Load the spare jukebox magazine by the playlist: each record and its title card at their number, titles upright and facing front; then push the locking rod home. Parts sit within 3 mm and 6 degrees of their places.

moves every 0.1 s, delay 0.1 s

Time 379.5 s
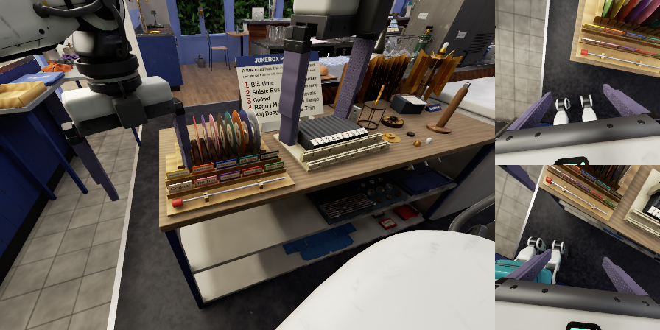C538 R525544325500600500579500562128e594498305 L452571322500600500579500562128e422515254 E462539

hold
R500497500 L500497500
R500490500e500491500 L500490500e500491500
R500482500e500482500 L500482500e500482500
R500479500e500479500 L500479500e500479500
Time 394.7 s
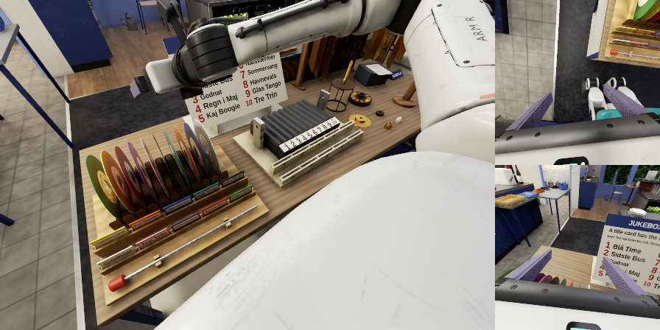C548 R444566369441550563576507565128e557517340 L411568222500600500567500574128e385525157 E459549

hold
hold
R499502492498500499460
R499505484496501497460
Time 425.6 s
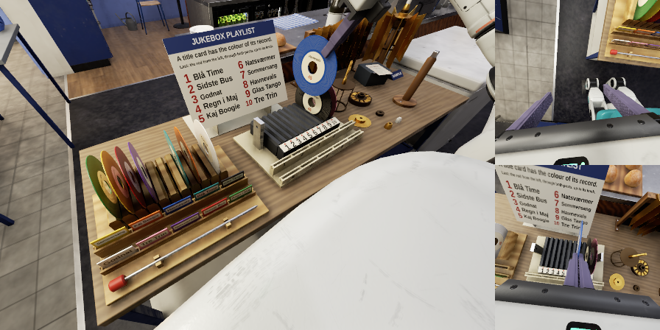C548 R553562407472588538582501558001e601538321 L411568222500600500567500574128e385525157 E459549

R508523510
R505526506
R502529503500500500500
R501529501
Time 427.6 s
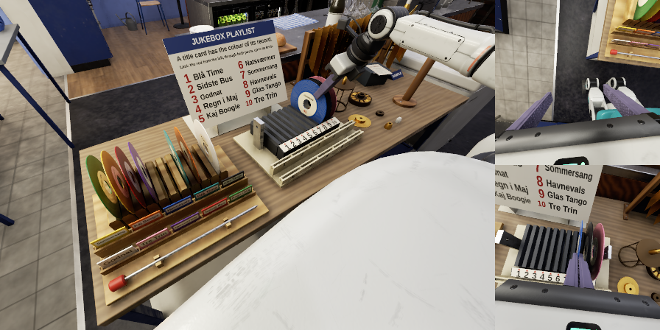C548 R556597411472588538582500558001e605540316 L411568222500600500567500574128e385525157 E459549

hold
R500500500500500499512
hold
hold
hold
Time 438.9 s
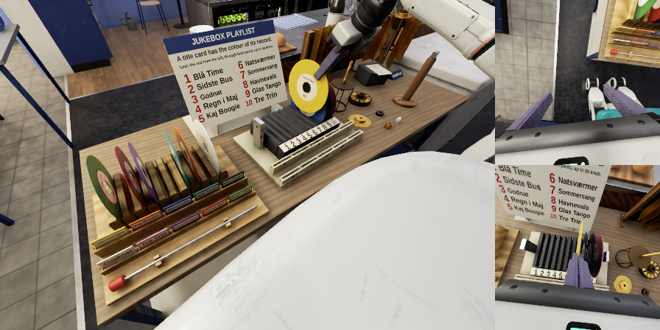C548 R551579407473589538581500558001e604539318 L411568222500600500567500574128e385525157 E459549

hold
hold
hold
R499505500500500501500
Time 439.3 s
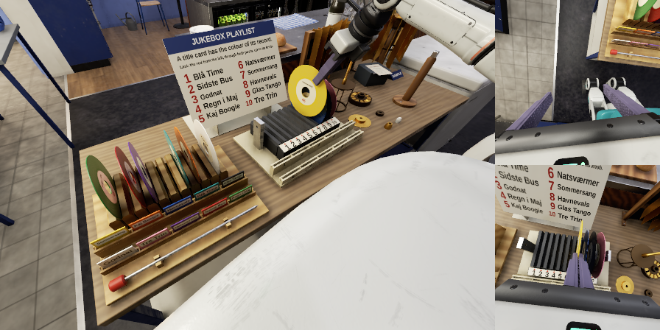C548 R551582407473588538582500558001e605540317 L411568222500600500567500574128e385525157 E459549

R499512500
R500518500
R500521500
R500522499
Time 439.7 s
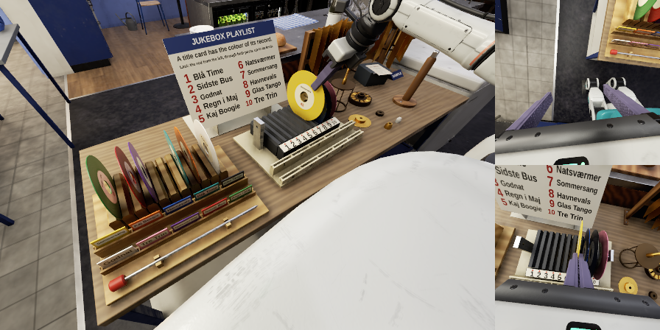C548 R551588407472588538582500558001e605540317 L411568222500600500567500574128e385525157 E459549

R500520500
R500515500
R500509500
R500504500
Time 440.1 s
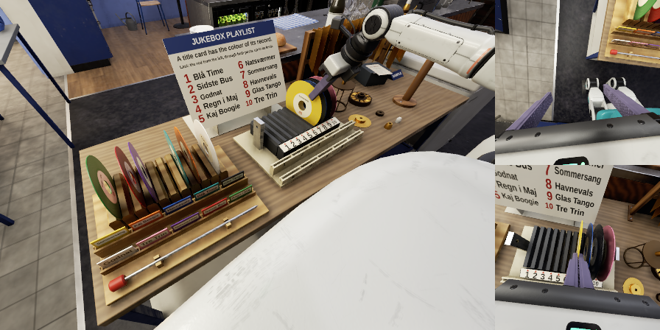C548 R551596407472588538582501558001e606540316 L411568222500600500567500574128e385525157 E459549

hold
hold
R500500500501500500512
hold
R500500499
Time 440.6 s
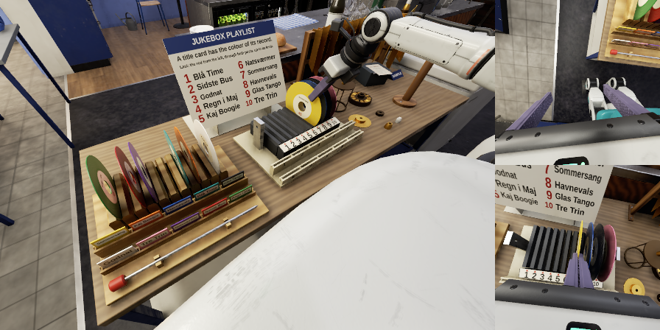C548 R551597407472588538582500558001e606540316 L411568222500600500567500574128e385525157 E459549

hold
hold
hold
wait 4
R501495498
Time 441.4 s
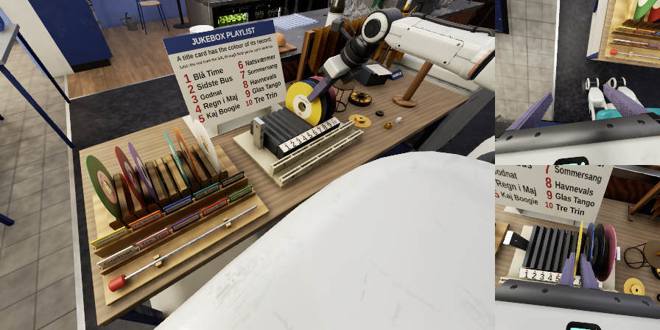C548 R551597407472588539582500558013e606540315 L411568222500600500567500574128e385525157 E459549

R504487495
R507478490
R509469486
R503469482499500500503
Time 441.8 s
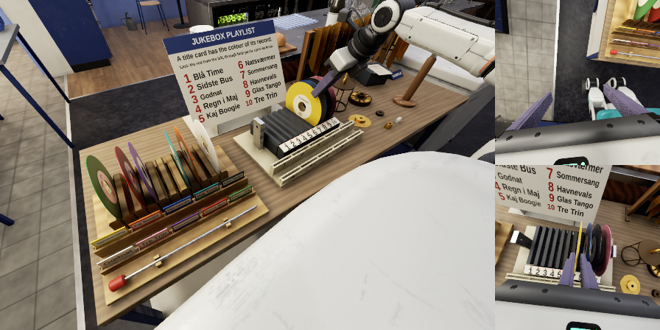C548 R553591405472588539582500558013e608540313 L411568222500600500567500574128e385525157 E459549

R491476478
R476486475
R464495473500501500500
R456500471
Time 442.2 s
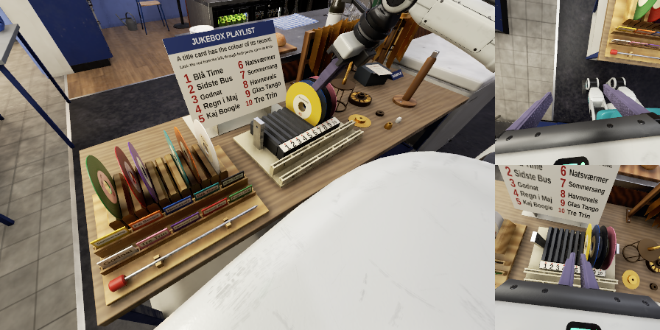C548 R549580395472588539582500558013e610540310 L411568222500600500567500574128e385525157 E459549

R454500471
R455500471499500500500
R455501470
R455500470
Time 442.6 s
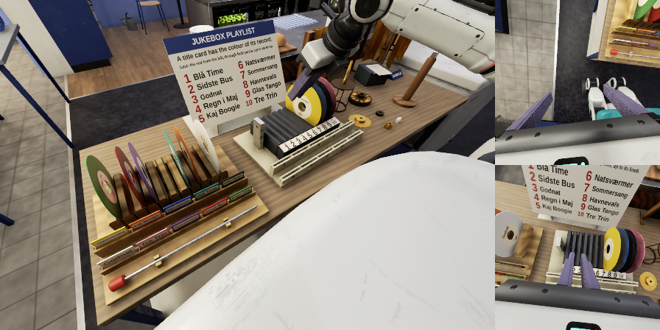C548 R530580382473588539583500556016e607539314 L411568222500600500567500574128e385525157 E459549

R455500471500501500500
R455500471
R455500471e471496526 Le500501500
R455501471499500501500
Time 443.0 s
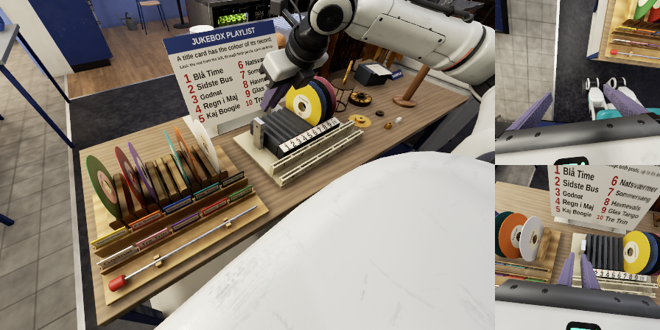C548 R507580367474588540583500556016e598539324 L411568222500600500567500574128e385525157 E459549

R455499471
R455501470499500500500
R455501471
R455500470500501500500
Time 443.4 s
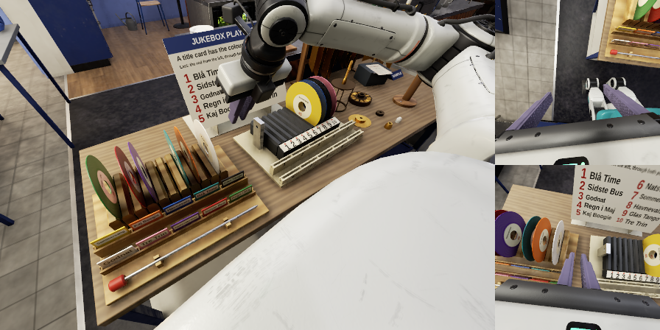C548 R487580354474588540583500555016e580536336 L411568222500600500567500574128e385525157 E459549

R456500470e446492516
R456500471e447491511
R455500471499500501500
R455500471
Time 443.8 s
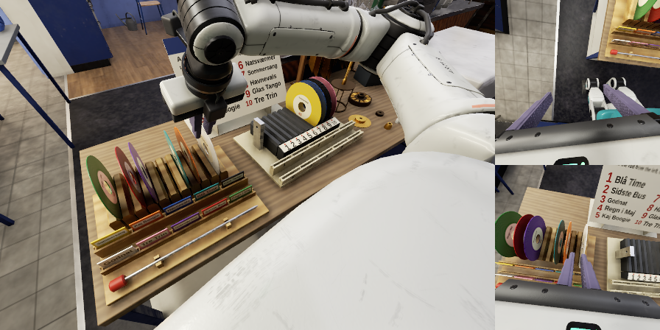C548 R467581341475588540584500554016e555534343 L411568222500600500567500574128e385525157 E459549

R455500470
R456500471500500500500
R456500471e447494488
R461503476500501501500e457494487
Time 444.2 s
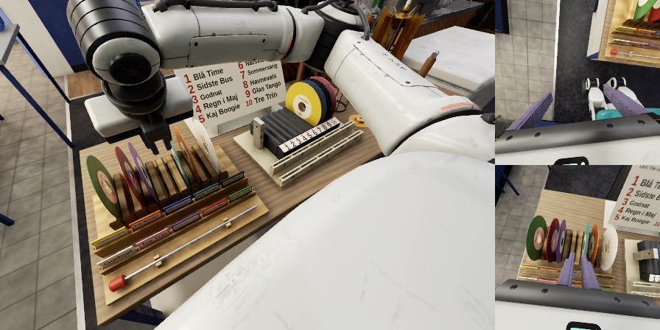C548 R450581329475588539584500554016e530532342 L411568222500600500567500574128e385525157 E459549

R470509486
R481513496
R489515503
R494512504
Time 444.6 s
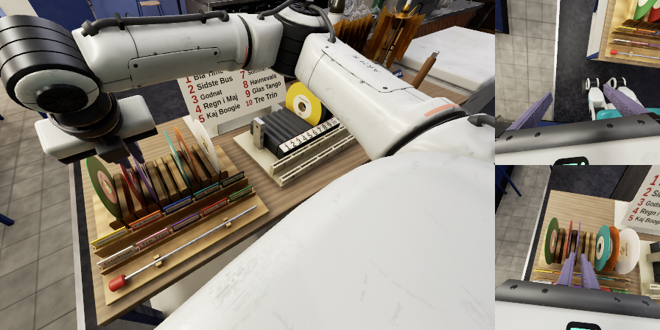C548 R436585322475588540585500552016e515532337 L411568222500600500567500574128e385525157 E459549

hold
hold
hold
R500500501
R500501501
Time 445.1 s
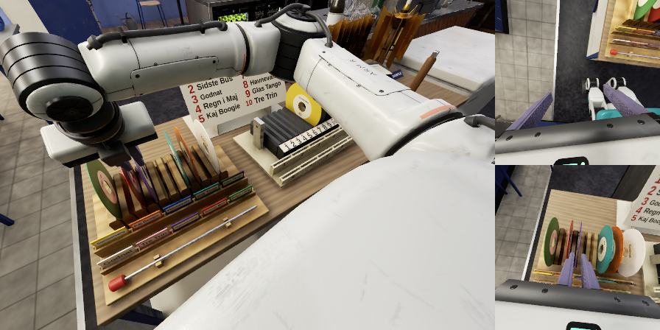C548 R435587323475588540585501553016e515533337 L411568222500600500567500574128e385525157 E459549

R498506503
R497512505
R496516507
R496517508
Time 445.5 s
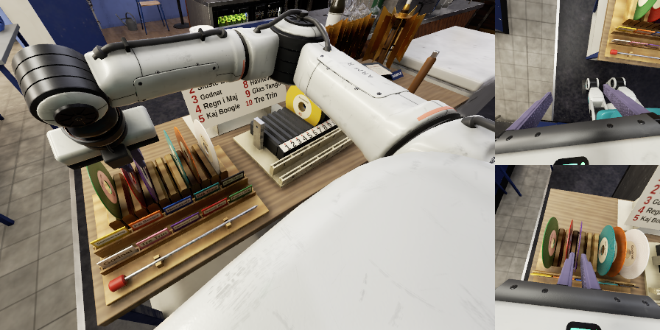C548 R434591325475588540585501553016e515535337 L411568222500600500567500574128e385525157 E459549

R496515507
R497512506501499499500
R498507504
R499502501500500500500
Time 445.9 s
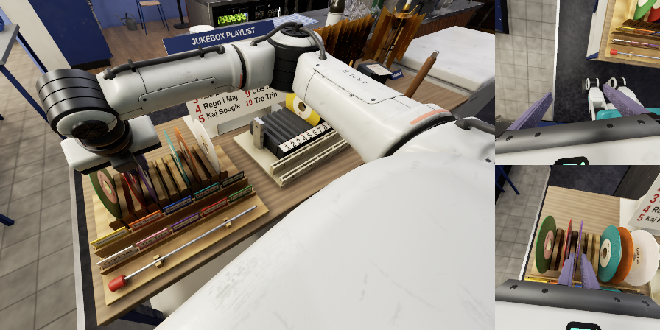C548 R432597328475588540584499553016e514538337 L411568222500600500567500574128e385525157 E459549

hold
R500500500500500500484
hold
hold
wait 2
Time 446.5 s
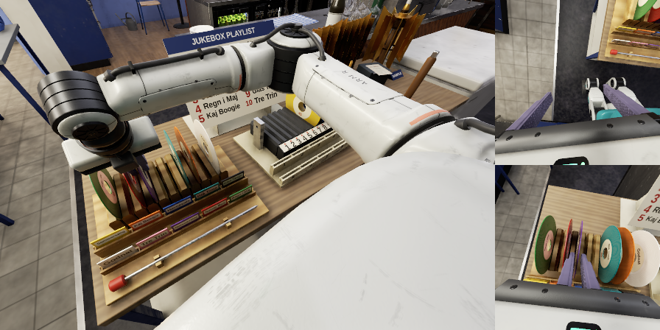C548 R432597328475588540585499553009e514539337 L411568222500600500567500574128e385525157 E459549

hold
R500498500
R500490499
R501480499
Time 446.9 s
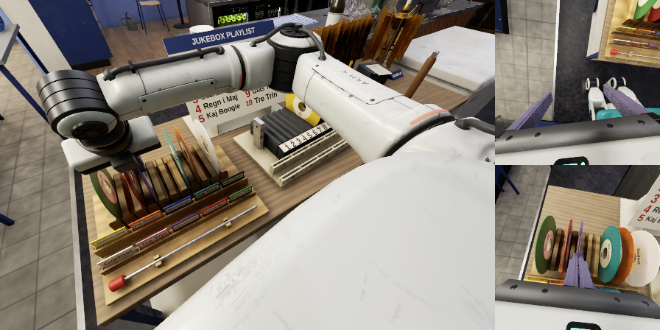C548 R432596328475588540585499553001e514539337 L411568222500600500567500574128e385525157 E459549

R503471495
R507465489e502478499
R511461481
R515459475
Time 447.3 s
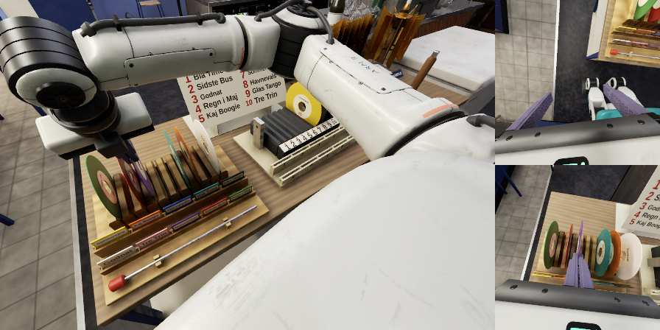C548 R434582324475588540585500553001e515532337 L411568222500600500567500574128e385525157 E459549

R517459472500500500500e502464493
R518459471e506451489
R520461474e510452487
R522466479e514461489
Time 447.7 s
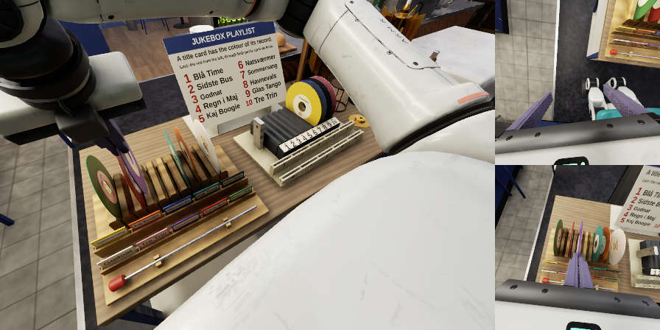C548 R441566314475588540584500554001e516516334 L411568222500600500567500574128e385525157 E459549

R527474490e522473495
R532482502e533481501
R537491515e543493509
R541498525e550506514
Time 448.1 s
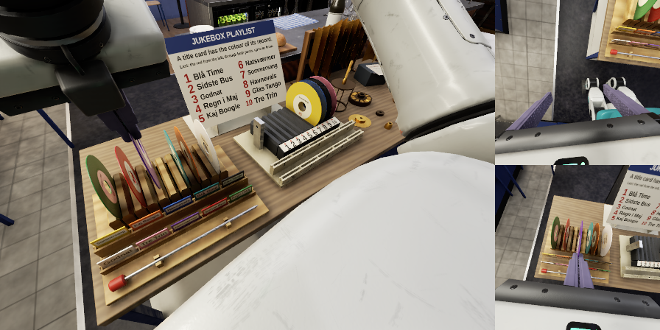C548 R455554310474588540584500554001e526503331 L411568222500600500567500574128e385525157 E459549

R544501529500499500500e554515514
R544502529e555518510
R544502529e555520505
R544502530500500499500e555522500
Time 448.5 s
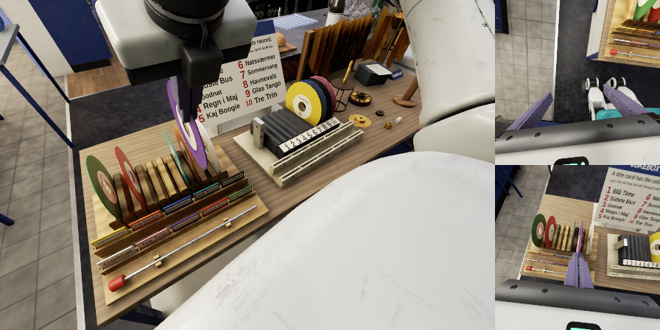C548 R472554321473588540584501555001e550508337 L411568222500600500567500574128e385525157 E459549

R544502530
R545502530500500499500
R545502530500500499500
R544502529
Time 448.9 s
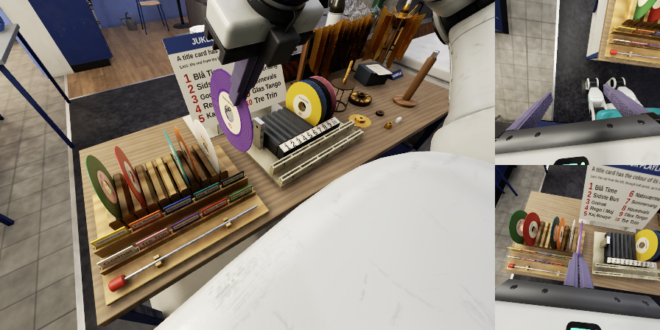C548 R491555334473588539583501555001e575520335 L411568222500600500567500574128e385525157 E459549

R542502530500500499500
R541502532
R539502535501499500500
R536502537
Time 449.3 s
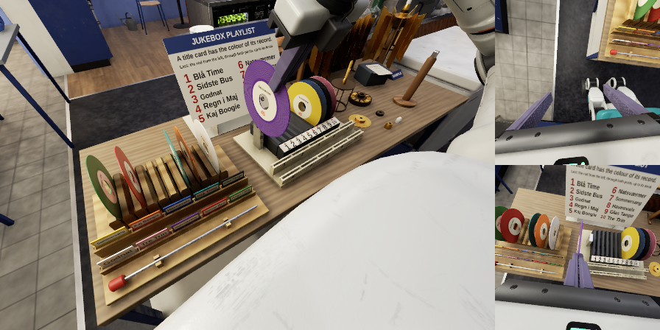C548 R510556348474588538583501556001e594532326 L411568222500600500567500574128e385525157 E459549

R533502539
R530501542
R528501544500500499500
R526501546
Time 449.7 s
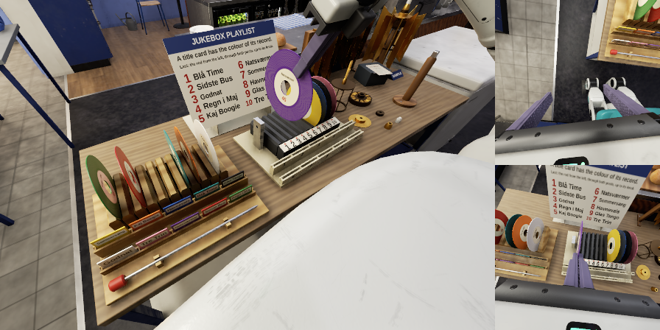C548 R527557368473588538582501557001e603538319 L411568222500600500567500574128e385525157 E459549

R525502547
R524502547501500500500
R522505544
R519509540
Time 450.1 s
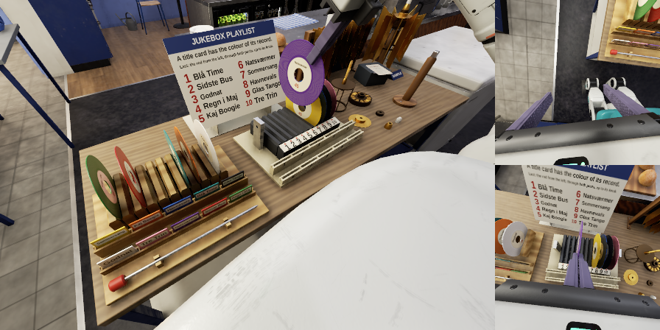C548 R539558389473589537582501557001e603538319 L411568222500600500567500574128e385525157 E459549

R515514531
R510518522502499500500
R506521515
R504524511
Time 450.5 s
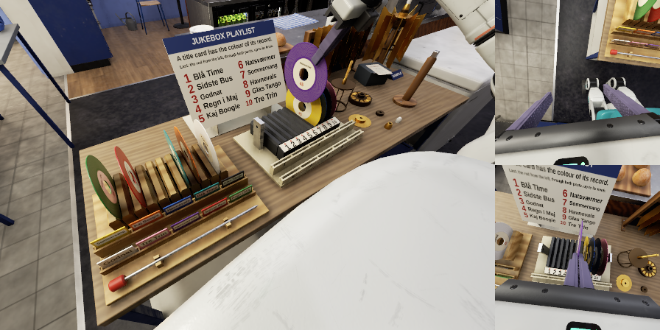C548 R545565401472588538581501558001e602538320 L411568222500600500567500574128e385525157 E459549

R502528507
R501530503
R500527500
R500521500
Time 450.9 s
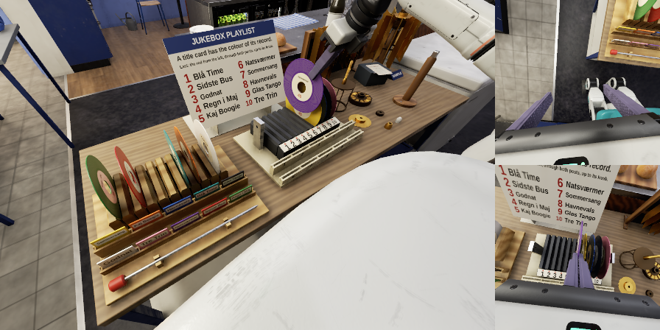C548 R546576404472588538581500558001e604540318 L411568222500600500567500574128e385525157 E459549

R499511500500500500500
hold
hold
R500505500
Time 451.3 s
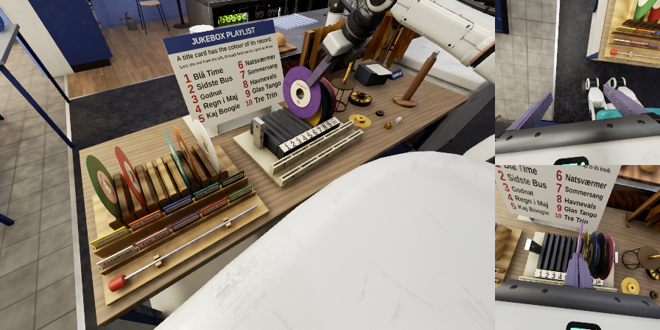C548 R546582404472588538581500558001e605540317 L411568222500600500567500574128e385525157 E459549

R500511500
R501518499500501499500
R501521500
R500522500
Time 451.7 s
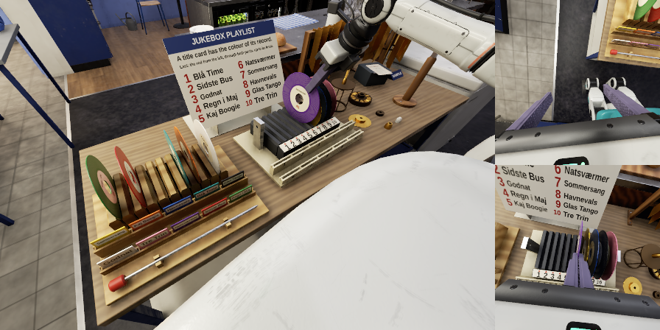C548 R546587404473588539582500558001e605540316 L411568222500600500567500574128e385525157 E459549

R500521500
R500515500
R500510500
R500505500
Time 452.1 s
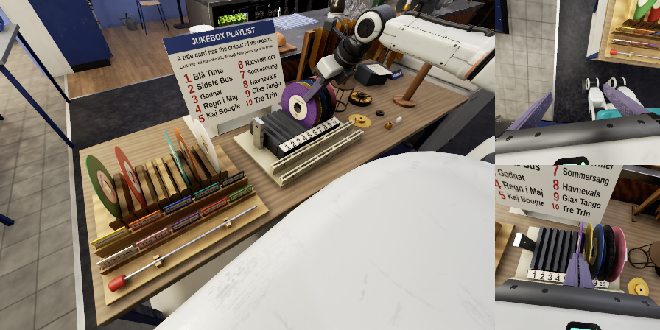C548 R546596404474588539582499557001e606540315 L411568222500600500567500574128e385525157 E459549

R500501500
hold
hold
R500500500499500500512
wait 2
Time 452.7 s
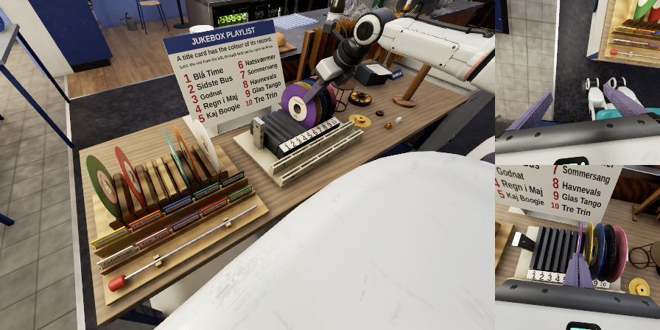C548 R546597404473588539582500557001e606540316 L411568222500600500567500574128e385525157 E459549

hold
hold
hold
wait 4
R501495498
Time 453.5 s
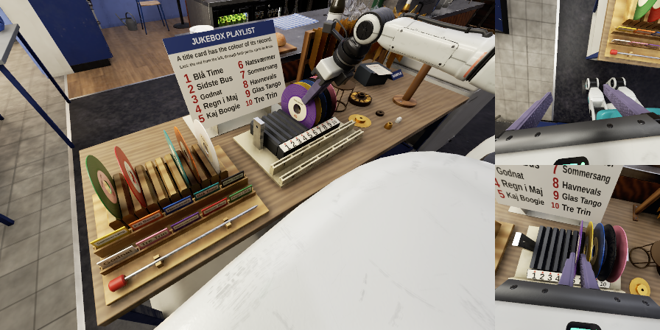C548 R546597404474589538582500557013e606540316 L411568222500600500567500574128e385525157 E459549

R504487494
R507477490
R509469486
R503469482500500500503
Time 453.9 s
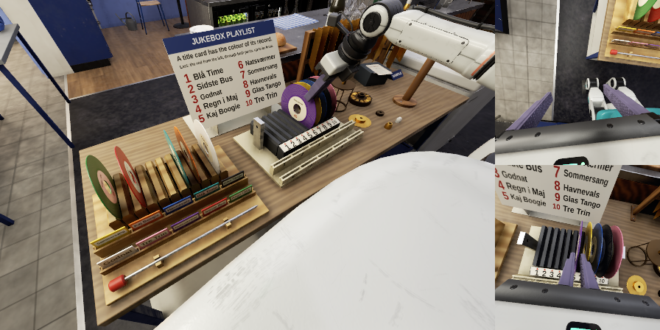C548 R548591401474589538582500557013e608540314 L411568222500600500567500574128e385525157 E459549

R491476479
R476486476
R464495473
R457500471500501500500
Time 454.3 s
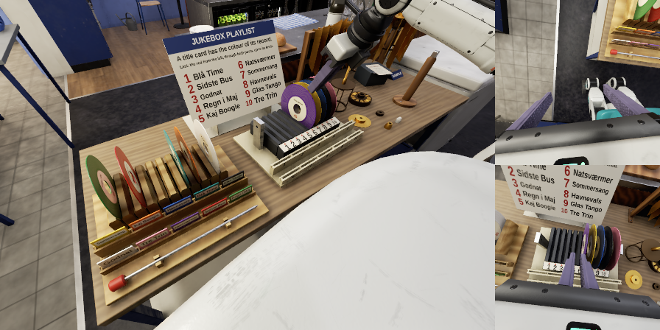C548 R546581393473588539582500557013e609540311 L411568222500600500567500574128e385525157 E459549

R455500470
R456500470
R455501470499500501500
R455501471499501501500
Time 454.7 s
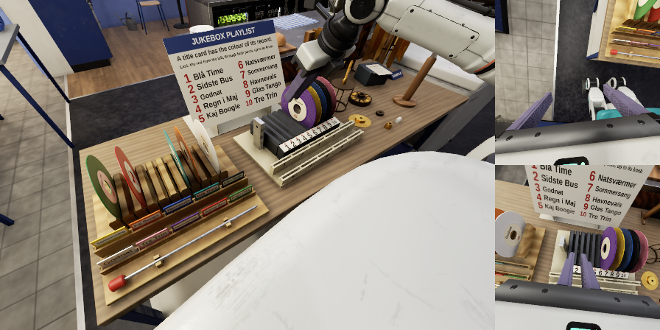C548 R525580379474588539583499556016e605539316 L411568222500600500567500574128e385525157 E459549

R456500471
R455500470e471494526 Le500501500
R455500470
R456499471500501500500
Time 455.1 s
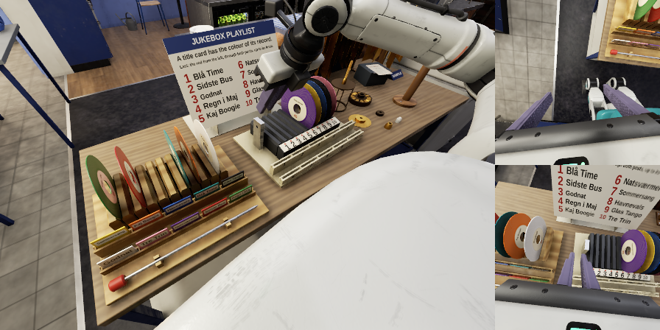C548 R505580365474588539583500555016e594538327 L411568222500600500567500574128e385525157 E459549

R456501470
R455501471
R455500471e450490519
R456500470500501501500
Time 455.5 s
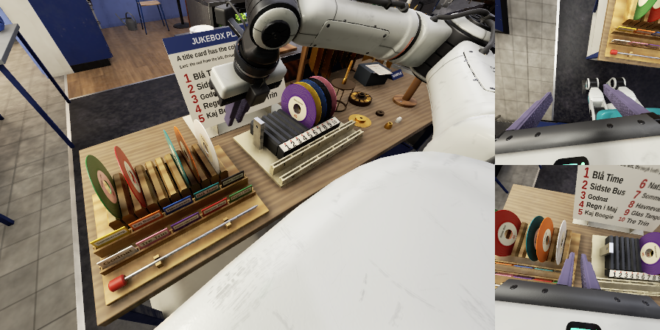C548 R485580352475588540584499554016e574535338 L411568222500600500567500574128e385525157 E459549

R456500471
R461504476
R471509486499500500500
R482513496
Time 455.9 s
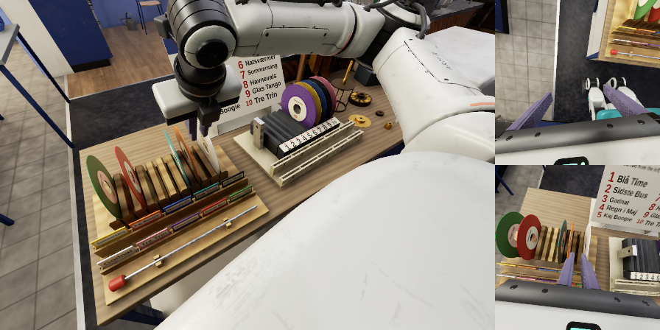C548 R466581340475588540585499553016e551532343 L411568222500600500567500574128e385525157 E459549

R489515503
R494512504
R498505502
R500501500
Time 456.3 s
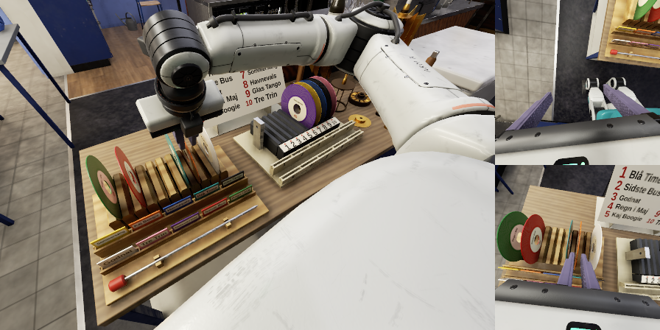C548 R460587339476588540585500553016e545534344 L411568222500600500567500574128e385525157 E459549

hold
hold
R498506503
R497512505e500502500
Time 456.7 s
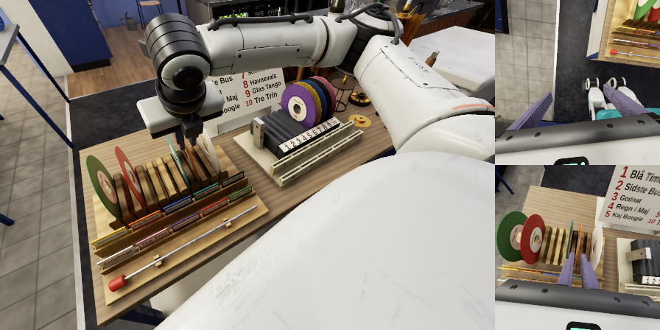C548 R460587340475588540585500553016e545534344 L411568222500600500567500574128e385525157 E459549

R496515507
R496516507
R496516506
R496513506501500501500
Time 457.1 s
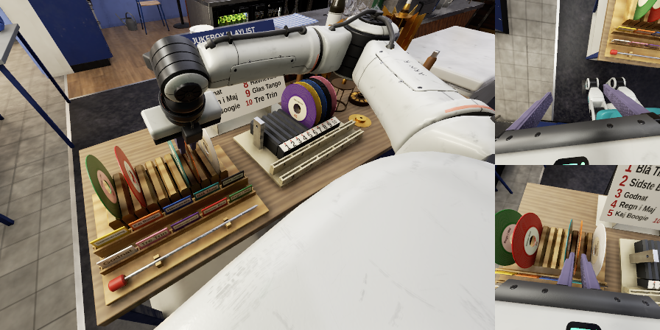C548 R458593342475588540585500553016e545536344 L411567222500600500567500574128e385525157 E459549

hold
R500502501
hold
R500500500500500500484
hold
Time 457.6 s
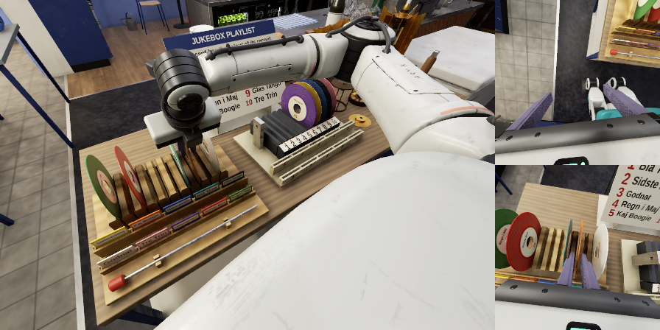C548 R457597344475588540585500553016e544538344 L411567222500600500567500574128e385525157 E459549

hold
hold
hold
hold
R500495499
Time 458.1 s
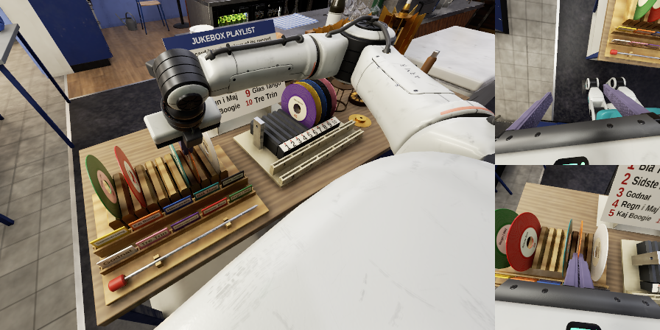C548 R457597344475588540585500553001e544538344 L411568222500600500567500574128e385525157 E459549

R500486499
R502475497
R505467492
R511464484e502480498
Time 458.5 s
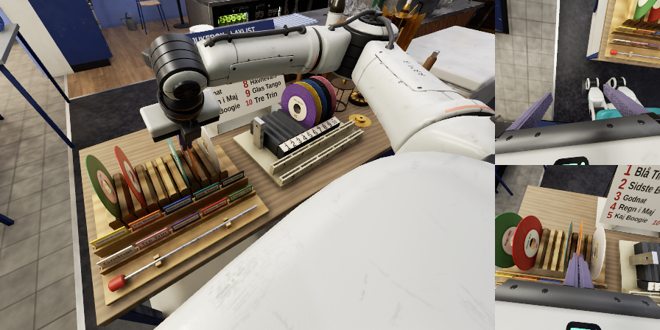C548 R458590343474588540585500553001e544536344 L411568222500600500567500574128e385525157 E459549

R516462475
R518461470
R519462469
R521465473e505474494
